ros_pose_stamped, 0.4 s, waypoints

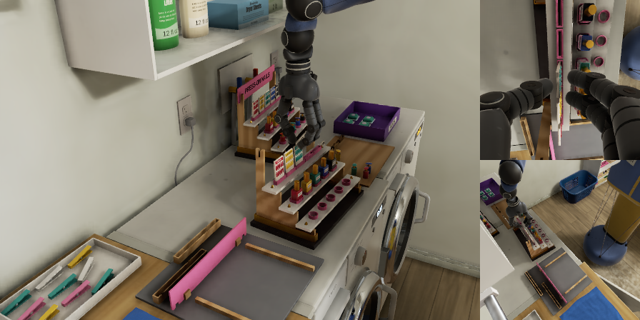R 896 -193 211, -4 1 -100, -99 14 4, 17, tips 0 -20 177, 15 19 178, -15 19 178. Camera 431 815 720, 48 -75 -46, -85 -53 -4
pose: {position: {x: 0.8955, y: -0.1927, z: 0.2106}, orientation: {x: 0.654, y: -0.756, z: -0.018, w: 0.011}}
gripper: {position: 0.0167}
thumb: {thumb_x: 0.0000, thumb_y: -0.0204, thumb_z: 0.1770}
index: {index_x: 0.0152, index_y: 0.0188, index_z: 0.1783}
middle: {middle_x: -0.0152, middle_y: 0.0187, middle_z: 0.1780}

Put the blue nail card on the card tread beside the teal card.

pose: {position: {x: 0.8677, y: -0.2365, z: 0.2250}, orientation: {x: 0.657, y: -0.753, z: -0.017, w: 0.011}}
gripper: {position: 0.0185}
thumb: {thumb_x: 0.0000, thumb_y: -0.0205, thumb_z: 0.1771}
index: {index_x: 0.0152, index_y: 0.0191, index_z: 0.1784}
middle: {middle_x: -0.0152, middle_y: 0.0190, middle_z: 0.1780}
